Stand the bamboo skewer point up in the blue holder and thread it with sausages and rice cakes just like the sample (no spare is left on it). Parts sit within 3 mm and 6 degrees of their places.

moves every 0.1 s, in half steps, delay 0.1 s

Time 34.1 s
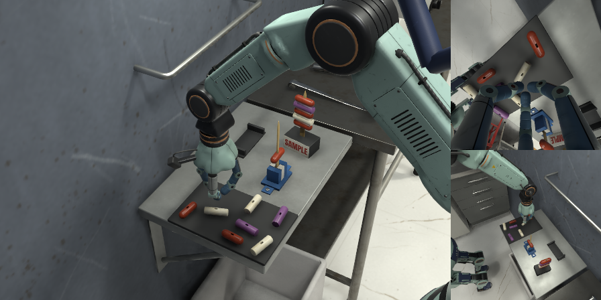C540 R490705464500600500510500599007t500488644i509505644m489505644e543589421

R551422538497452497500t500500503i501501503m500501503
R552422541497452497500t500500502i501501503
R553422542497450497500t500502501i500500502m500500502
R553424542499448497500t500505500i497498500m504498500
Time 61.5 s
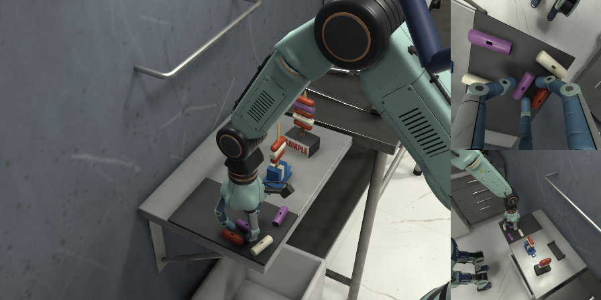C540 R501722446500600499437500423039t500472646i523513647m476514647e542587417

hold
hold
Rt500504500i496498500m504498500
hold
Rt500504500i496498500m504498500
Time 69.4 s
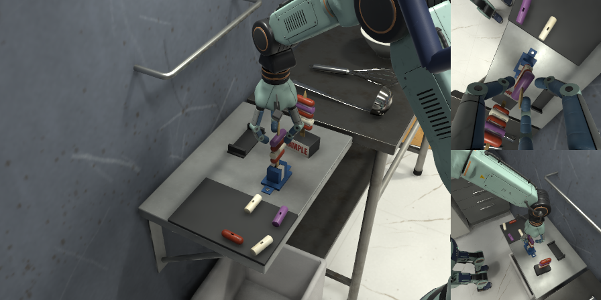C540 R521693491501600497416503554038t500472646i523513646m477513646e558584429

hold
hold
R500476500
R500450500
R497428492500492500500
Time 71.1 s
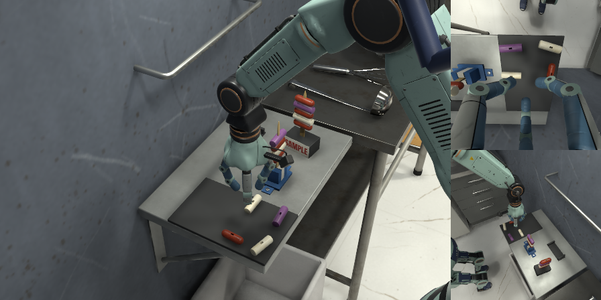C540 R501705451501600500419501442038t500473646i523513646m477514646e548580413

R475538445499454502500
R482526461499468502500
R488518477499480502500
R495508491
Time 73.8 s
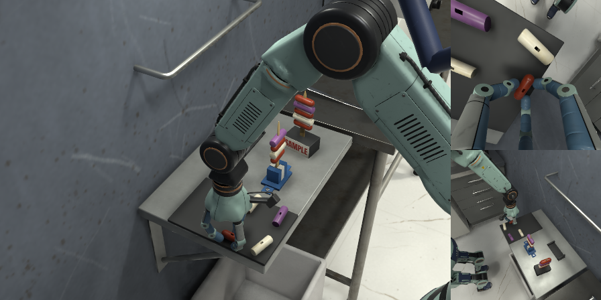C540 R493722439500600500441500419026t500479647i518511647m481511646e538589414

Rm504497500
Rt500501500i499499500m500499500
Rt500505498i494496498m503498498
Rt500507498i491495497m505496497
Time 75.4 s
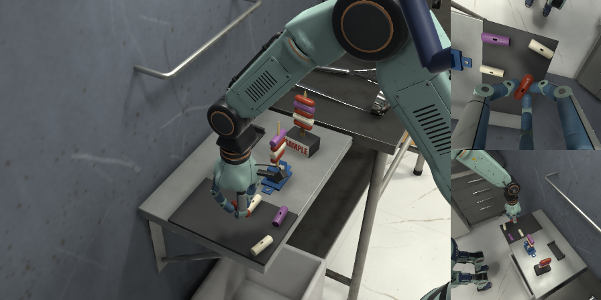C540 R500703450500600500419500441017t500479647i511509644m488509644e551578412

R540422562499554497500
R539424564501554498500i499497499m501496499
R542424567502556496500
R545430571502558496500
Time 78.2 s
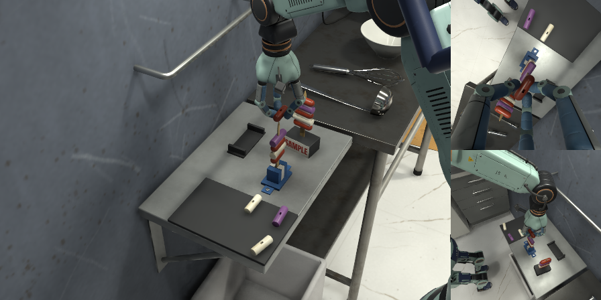C540 R522677490505600496415507553014t500481646i510508644m490508644e561580425

R498510499
R500510500
R500512500
R500510500
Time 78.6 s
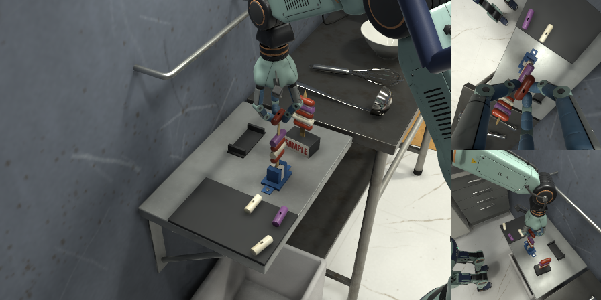C540 R521680490505600496415507553014t500481646i510508644m490508644e560581425

R500506500
hold
hold
hold
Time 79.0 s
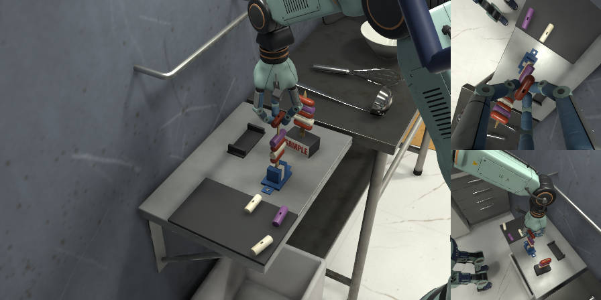C540 R521681490505600496415507553014t500481646i510508644m490508644e560581426

R500510500
R500522500
R500530500
R501530498
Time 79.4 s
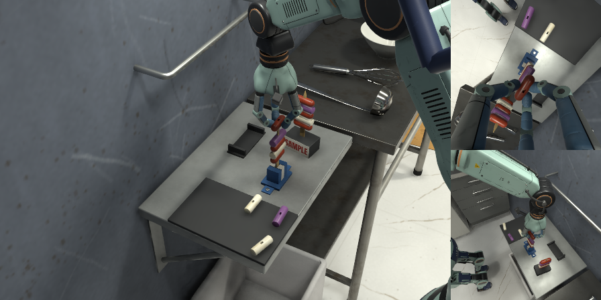C540 R521684490505600496415507553014t500481646i510508644m490508644e559582426

R501526498
R500516500t500504499
R500508500t500501500i500499500m500499500
Rt500499500i501501500m499501500
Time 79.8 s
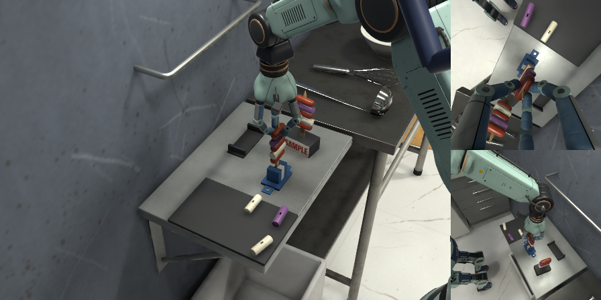C540 R522689490505600496415507553014t500481646i510508644m490508644e558583428

Rt500497500i503502500m497502500
Rt500495499i505503500m495503500
Rt500488500i514507502m486506502
Rt500490500i513506502m487505502
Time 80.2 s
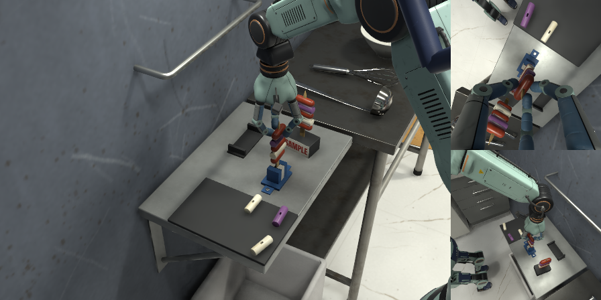C540 R522689490505600496415507553027t500474646i516511645m484512644e558583428

Rt500495501i511504502m489504502
Rt500499500
hold
hold
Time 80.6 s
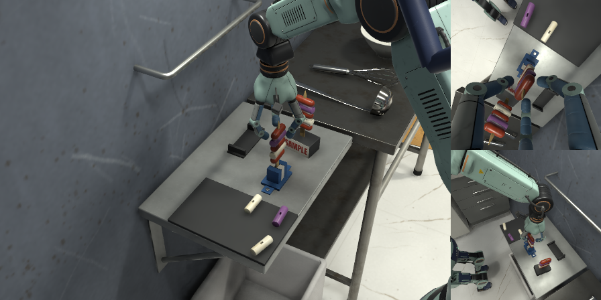C540 R522689490505600496415507553046t500468646i527515647m474515646e558583428

Ri501501500
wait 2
R500478500
R501454498t500494500i505503500m494503500
R505430494
R511418485
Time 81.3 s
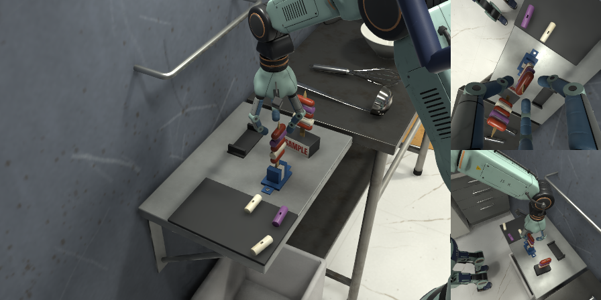C540 R522684490505600496415506553048t500467646i528516647m473516646e559582426

R520416470i502501500
R529424456
R531436457
R525450465
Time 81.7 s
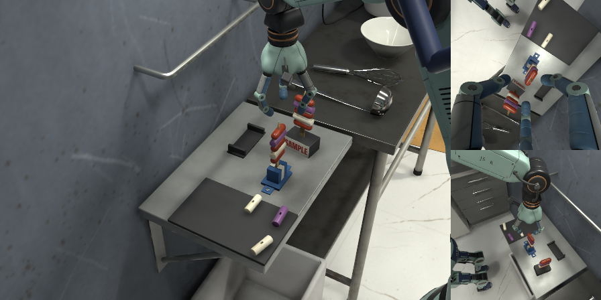C540 R526666483505600497415506553058t500463646i532519647m468518646e566573416

R517466477
R508480486
R503490493
hold
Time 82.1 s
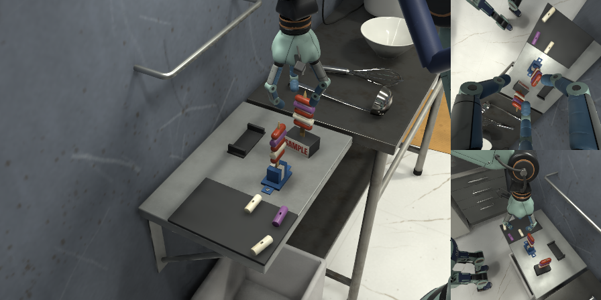C540 R530658478505600496415506553058t500463646i532519647m468518646e570569409

hold
hold
hold
hold
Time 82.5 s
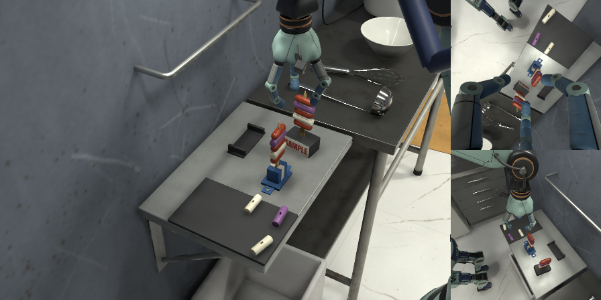C540 R530658477505600496415506553058t500463646i532519647m468518646e570568409

hold
hold
hold
hold
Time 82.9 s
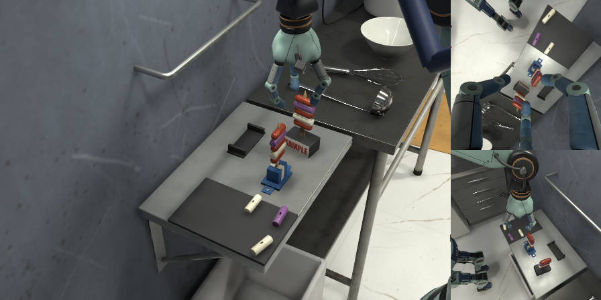C540 R530658477505600496415507553058t500463646i532519647m468518646e570569409

done
